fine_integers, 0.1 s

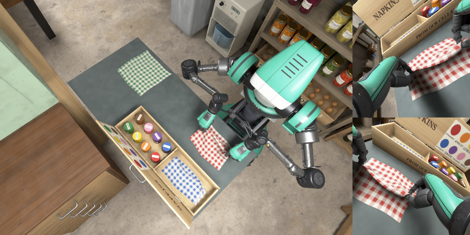R 470 -105 62, 0 15 -99, 100 1 0, 0, tips 16 39 124, 16 55 124, 7 44 67, -10 42 59, -21 41 53. L 466 74 60, -3 -13 -99, -100 9 1, 0, tips 16 -53 121, 16 -67 124, 6 -45 63, -10 -43 56, -22 -42 51. Base. Camera 915 39 1264, -29 -24 -93, -73 68 5
46991,-10547,6229,-21337,-21537,-1570,0,1562,3894,12365,1636,5465,12432,686,4423,6660,-1005,4184,5894,-2129,4078,5338,46615,7350,5963,20407,-22381,1218,0,1594,-5296,12107,1573,-6735,12445,637,-4498,6290,-985,-4286,5568,-2202,-4152,5109,0,0,0

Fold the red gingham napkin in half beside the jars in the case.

47160,-10535,7389,-21337,-21541,-1568,0,1504,4012,12301,1647,5238,12352,684,4423,6671,-979,4214,5875,-2086,4079,5277,46784,7362,7123,20399,-22380,1219,0,1693,-5982,11806,1699,-5707,12156,639,-4486,6291,-994,-4305,5534,-2142,-4087,5133,-1,4,3
